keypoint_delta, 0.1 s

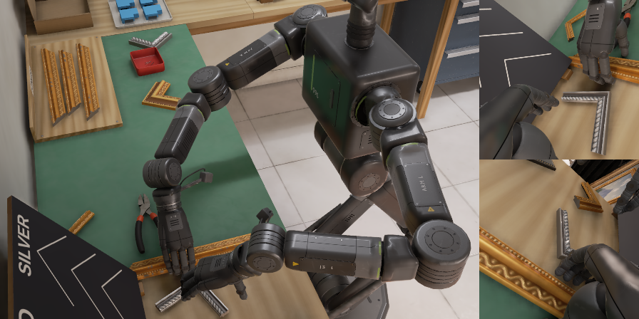R -137 1095 816, 0 100 0, 30 0 -95, 60, tips 15 9 124, 21 84 126, 4 85 125, -13 85 121, -28 87 109. L -52 1002 658, -1 100 1, 98 1 -20, 96, tips 15 12 123, 20 -104 125, 4 -106 125, -12 -107 122, -28 -104 102. Base. Camera 1109, 0 69 73, 100 0 0

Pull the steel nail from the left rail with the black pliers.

R499500500502501495499501504t500499500i500500500m499500500r500500500 Lt500500500i500498500m500501500r500500500l500499500 B500500500
